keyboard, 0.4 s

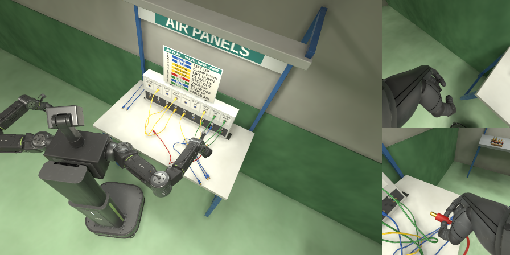R 205 1123 640, -6 81 58, 85 35 -40, 4, tips 14 25 91, 16 47 93, 5 38 52, -8 37 47, -19 35 42. L -814 1166 908, 62 78 4, 57 -42 -71, 14, tips 14 -21 90, 14 -58 91, 5 -37 62, -8 -34 56, -18 -33 50. Base. Camera 2212, 8 81 58, 99 -10 0

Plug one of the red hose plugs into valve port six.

R> d31 r4 s21 e2 x4 thumb 1 1 0
